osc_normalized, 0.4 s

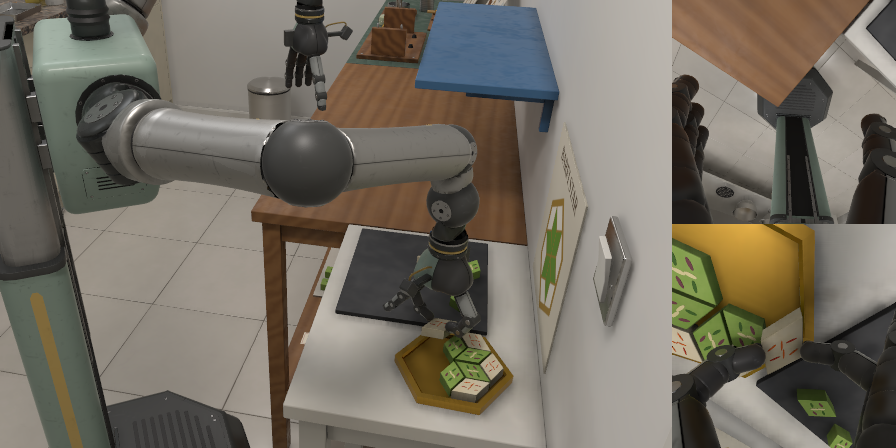R 506 -441 50, 1 -1 -100, -41 91 -1, 25, tips 0 -23 129, 23 91 139, 0 20 131, -23 91 139. L 473 108 272, 0 0 -100, 0 -100 0, 126, tips 0 76 145, 23 -74 147, 0 -74 147, -23 -74 147. Base. Camera 34 -1141 741, 32 79 -52, 93 -37 2

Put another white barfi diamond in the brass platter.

[0.007, 0.008, -0.071, 0.002, 0.001, 0.014, 0.83, 0.000, 0.000, 0.000, 0.000, 0.000, 0.000, 0.000, 0.000, 0.000, 0.000, 0.000, 0.000, 0.000, 0.000, 0.000, 0.000, 0.000, 0.000, -1.00, 0.000, 0.000, 0.000, 0.000, 0.000, 0.000, 0.000, 0.000, 0.000, 0.000, 0.000, 0.000, 0.000, 0.000, 0.000]
